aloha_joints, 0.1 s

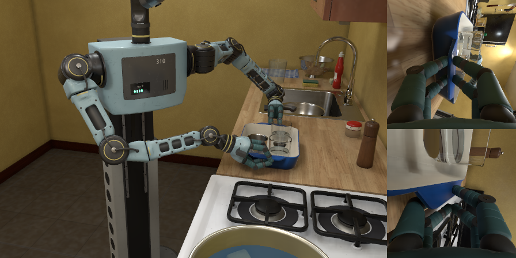R joints 30 -7 -72 84 1 -34 27, 412 292 67, 48 80 -37, 19 32 93, 1, tips 18 -10 130, 19 7 130, -19 5 130, -19 -5 130. L joints 87 126 -133 74 -4 84 -134, 174 547 66, 71 -62 -33, 25 -22 94, 1, tips 19 8 130, 19 -10 131, -19 -10 131, -19 8 130. Torso joints 768. Camera 1249 -518 622, -79 49 -37, 52 85 1
[1.518, 2.204, -2.326, 1.298, -0.062, 1.469, -2.338, 0.01, 0.019, 0.008, 0.130, 0.019, -0.010, 0.131, -0.019, -0.010, 0.131, -0.019, 0.008, 0.130, 0.520, -0.126, -1.249, 1.458, 0.018, -0.600, 0.469, 0.01, 0.018, -0.010, 0.130, 0.019, 0.007, 0.130, -0.019, 0.005, 0.130, -0.019, -0.005, 0.130, 0.768]

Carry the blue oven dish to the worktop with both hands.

[1.521, 2.199, -2.332, 1.291, -0.064, 1.466, -2.339, 0.00, 0.019, 0.008, 0.130, 0.019, -0.009, 0.130, -0.019, -0.009, 0.130, -0.019, 0.007, 0.129, 0.521, -0.125, -1.250, 1.452, 0.023, -0.598, 0.467, 0.00, 0.018, -0.010, 0.130, 0.019, 0.007, 0.129, -0.019, 0.004, 0.129, -0.019, -0.004, 0.129, 0.768]
